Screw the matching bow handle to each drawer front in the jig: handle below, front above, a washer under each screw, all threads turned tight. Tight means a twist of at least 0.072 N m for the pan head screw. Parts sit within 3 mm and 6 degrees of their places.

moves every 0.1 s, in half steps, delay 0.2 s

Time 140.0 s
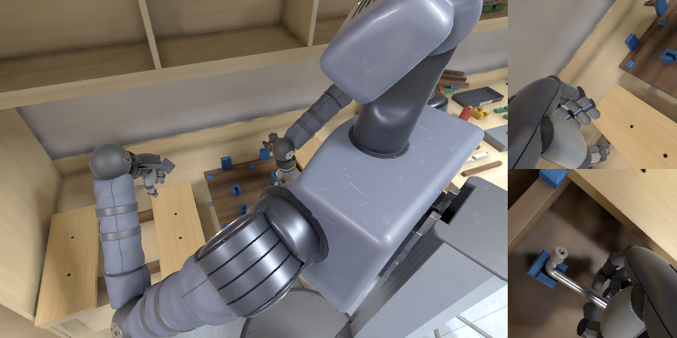C546 R529709422459590486586543529008t517531607i518564608m507543574r490540566l479540559e584610448 L437649375500600500496500400031t515476625i521430625m504430625r488430622l473428609e447652292

hold
hold
hold
R501502498
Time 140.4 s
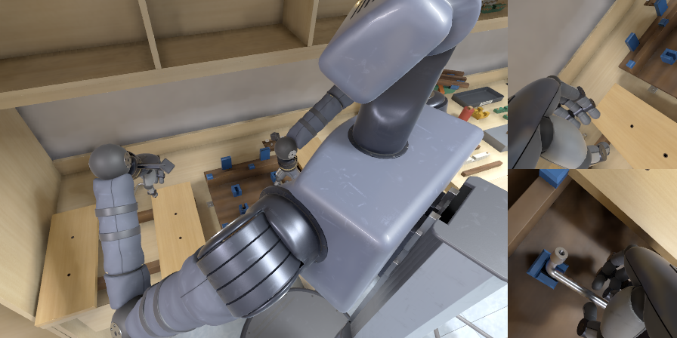C546 R529709422459590486585543529008t517531607i518564608m507543574r490540566l479540559e584610448 L437649375500600500496500400031t515476625i521430625m504430625r488430622l473428609e447652292

R501504498
hold
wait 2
R499496502
R499496504t500504500i500496500
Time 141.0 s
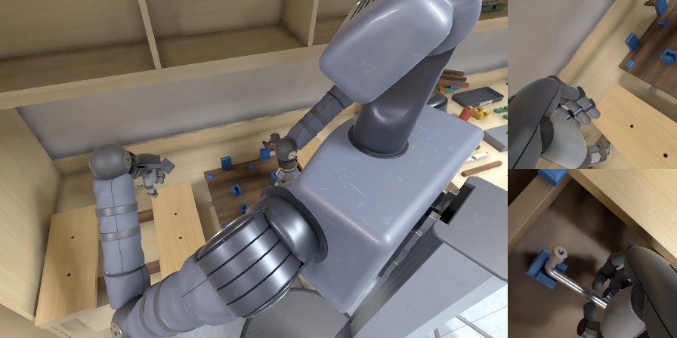C546 R529710422459590486585543529008t517531607i518564608m507543574r490540566l479540559e584610447 L437649375500600500496500400031t515476625i521430625m504430625r488430622l473428609e447652292

Rt500505500i501495500
Ri501495500
R500500500t500498499i500495500
Rt500497499i500495500
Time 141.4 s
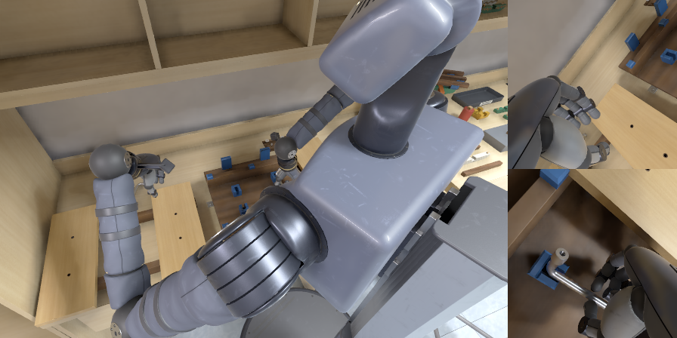C546 R529709422459590486585543529003t517533607i518560608m507543574r490540566l479540559e584610448 L437649375500600500496500400031t515476625i521430625m504430625r488430622l473428609e447652292

Ri500495500
Ri501495500
Rt500502500i500499499
Rt501505498i501497497m500500498r500500498l500500499
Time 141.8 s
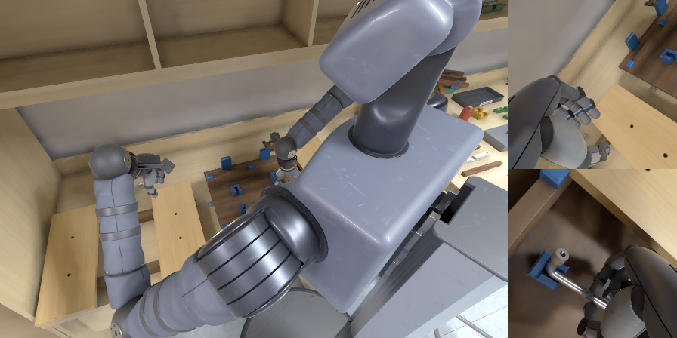C546 R529709423459590486585543529003t517531606i519555608m507543574r490540566l479540559e584610448 L437649375500600500496500400031t515476625i521430625m504430625r488430622l473428609e447652292

Rt501507497i501495495m500500497r500500497l500500497
Ri501494496m500500497
Rt500505498i501493497m500500497r500500497
Rm500500497r500500497l501501498
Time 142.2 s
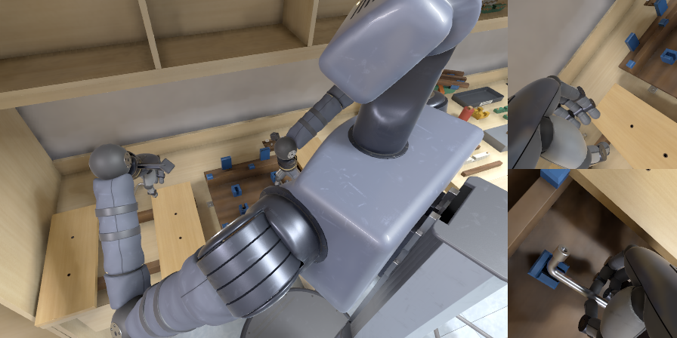C546 R529709422459590486585543529000t518534605i519554607m507543572r490540564l479540557e584610448 L437649375500600500496500400031t515476625i521430625m504430625r488430622l473428609e447652292

Rm500500497l501501498
Rm500500497r500500497l501501498
Rt500505497m500500497l500500498
R500498500503500490500m500500497r500501497l500500498
